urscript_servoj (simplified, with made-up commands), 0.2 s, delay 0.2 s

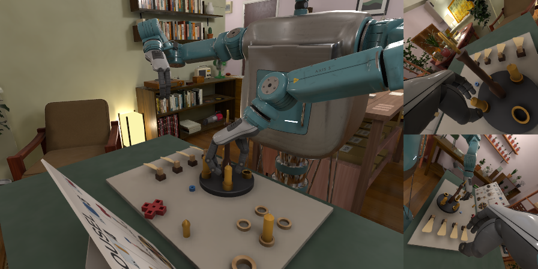R joints 59 73 -36 121 103 -75 -22, 407 -268 230, 0 0 -100, 42 91 0, 35, tips 15 22 124, 21 72 125, 4 72 125. L joints 99 34 -112 120 47 -47 60, 436 40 86, 0 0 -100, -70 71 0, 34, tips 15 -21 124, 24 -71 125, 6 -70 125. Torso joints 299. Base. Camera 842 393 382, -63 -69 -36, -74 68 -2
right: servoj([1.0300, 1.2755, -0.6246, 2.1033, 1.8020, -1.3146, -0.3877])
right: rq_move(161)
right: set_thumb([0.015, 0.022, 0.124])
right: set_index([0.021, 0.072, 0.125])
right: set_middle([0.004, 0.072, 0.125])
left: servoj([1.7283, 0.5891, -1.9462, 2.0907, 0.8263, -0.8283, 1.0431])
left: rq_move(163)
left: set_thumb([0.015, -0.021, 0.124])
left: set_index([0.024, -0.071, 0.125])
left: set_middle([0.006, -0.070, 0.125])
set_torso([0.299])
set_base([0.000, 0.000, 0.0000])

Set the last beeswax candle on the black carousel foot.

right: servoj([1.0318, 1.2745, -0.6246, 2.1039, 1.8015, -1.3161, -0.3857])
right: set_thumb([0.015, 0.021, 0.125])
right: set_index([0.021, 0.071, 0.126])
left: servoj([1.8333, 0.6353, -1.9375, 2.1246, 0.9604, -0.8239, 0.9774])
left: rq_move(158)
left: set_index([0.024, -0.072, 0.125])
left: set_middle([0.006, -0.072, 0.126])
